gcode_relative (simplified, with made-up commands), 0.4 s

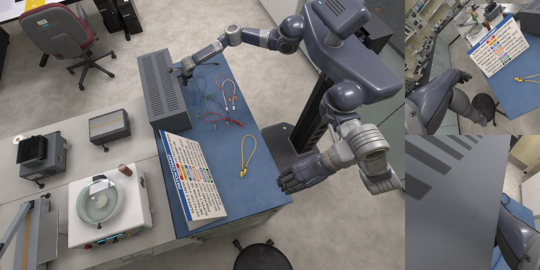R 627 -397 894, 16 20 -97, -4 -98 -20, 1, tips 18 35 106, 19 56 108, 6 46 63, -10 44 55, -22 42 50. L 377 432 1260, 0 0 -100, -100 0 0, 96, tips 15 12 123, 21 -106 124, 4 -106 125, -13 -107 122, -28 -104 102. Base. Camera 643 579 1994, -2 -47 -88, -96 27 -12

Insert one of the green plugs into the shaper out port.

T1 G91 G1 X10.7 Y0.3 Z0.0 A0.0 B0.0 C0.0 S0.0
T2 G91 G1 X-0.3 Y0.0 Z0.1
